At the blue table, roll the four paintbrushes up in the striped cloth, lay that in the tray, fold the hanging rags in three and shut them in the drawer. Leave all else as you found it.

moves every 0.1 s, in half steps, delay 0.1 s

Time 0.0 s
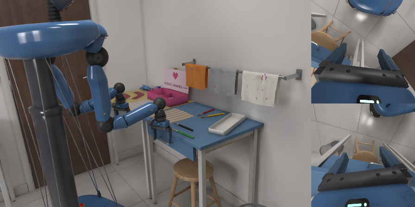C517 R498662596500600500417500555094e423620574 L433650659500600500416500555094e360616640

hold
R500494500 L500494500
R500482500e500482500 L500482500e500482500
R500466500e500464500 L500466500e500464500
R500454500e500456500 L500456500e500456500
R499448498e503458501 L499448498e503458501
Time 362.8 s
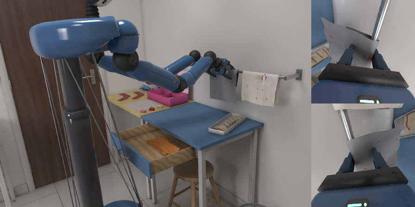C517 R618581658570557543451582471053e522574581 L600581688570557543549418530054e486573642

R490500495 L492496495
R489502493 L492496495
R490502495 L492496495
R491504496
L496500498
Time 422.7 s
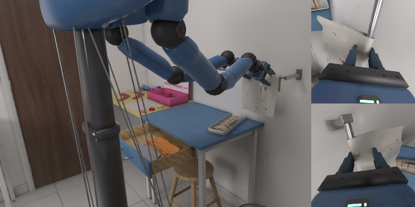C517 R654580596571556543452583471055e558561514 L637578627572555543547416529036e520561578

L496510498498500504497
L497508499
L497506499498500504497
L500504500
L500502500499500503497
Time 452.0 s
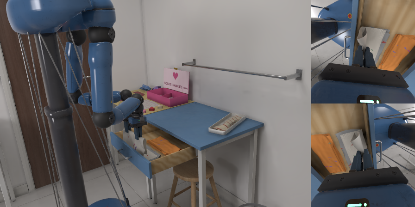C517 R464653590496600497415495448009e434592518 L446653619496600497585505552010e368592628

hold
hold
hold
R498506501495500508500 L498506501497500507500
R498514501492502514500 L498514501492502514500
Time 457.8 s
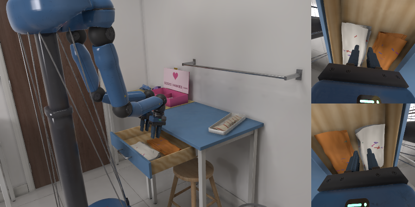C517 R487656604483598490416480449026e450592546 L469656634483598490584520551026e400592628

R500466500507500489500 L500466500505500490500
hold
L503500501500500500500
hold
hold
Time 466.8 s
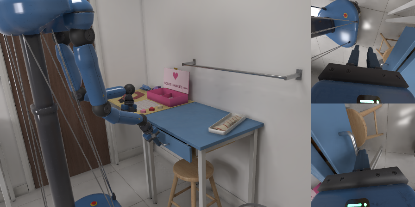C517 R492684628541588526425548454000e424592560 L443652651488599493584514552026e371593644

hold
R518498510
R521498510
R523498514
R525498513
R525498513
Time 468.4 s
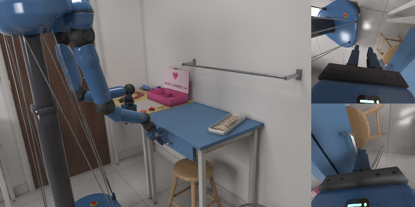C517 R497684631541587526426548454000e428591564 L443652651488599493584514552026e371593644

R522498512
R522498512
R522498512
R525498513502502496500
R526498514
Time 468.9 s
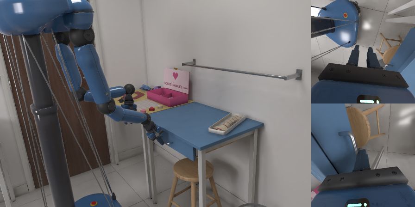C517 R498684631541587526426548454000e429591565 L443652651488599493584514552026e371592644

R528498515
R504502502500500500500
R504500502502502499500
hold
hold
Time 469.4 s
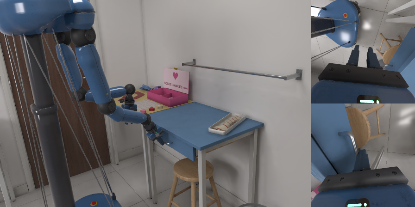C517 R498684631541588526425548454000e429591565 L444652651488599492584514552026e371593644

hold
hold
R493492497501502497500
R481488488
R469488482
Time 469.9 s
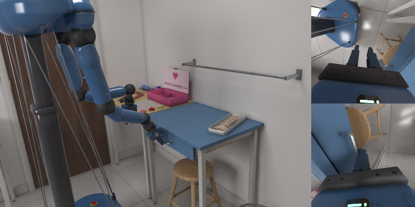C517 R497683630543587526426550455000e426592562 L443652651488599492584514552026e371593644

R466486479500500500515 L499498498500500500509
R463478476497500502500
R461472472494500506530 L500500500500500500518
R458462472495500510500
R457454470494500513527 L500500500500500500514
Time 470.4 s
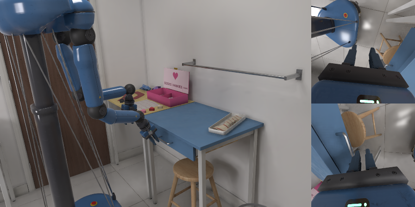C517 R486676623539589523424545454030e417593552 L443652651488599492584514552044e371592644

R459450469492500514500
R459450469491500515513 L498500501500500500509
R463454471492500514500
R467456474491500513511 L500500500500500500509
R470456474491500513500
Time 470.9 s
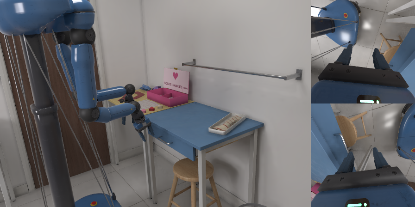C517 R476662615527595516419531451068e411593544 L443652651488599492584514552071e371593644

R472456475492500514512 L500500500500500500509
R475456476492500514500
R476460477491500513500
R486476485 L500498500
R495492496499500503500
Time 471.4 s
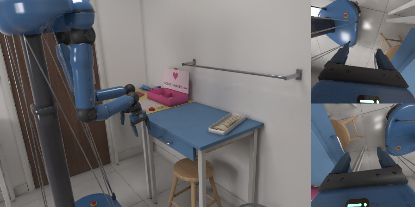C517 R469651609517598509416519449080e409592541 L443652651488599492584514552080e371593644

R500500500
hold
hold
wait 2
R499500503
hold
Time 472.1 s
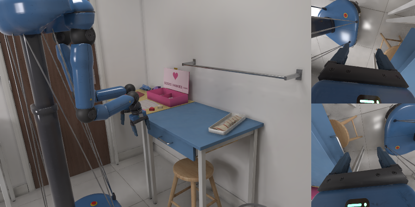C517 R469651609516598510416519449080e409593542 L443652651488599492584514552080e371593644

R500500500
L498500501
hold
hold
hold
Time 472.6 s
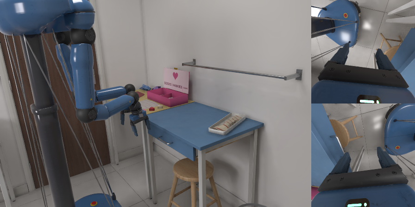C517 R469651609516598510416519449080e409593542 L443652651488599492584514552080e371593644

hold
hold
hold
hold
hold
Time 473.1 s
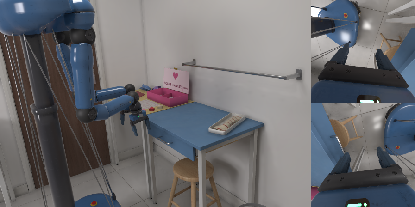C517 R469651609516598510416519449080e409593542 L443652651488599492584514552080e371593644

done
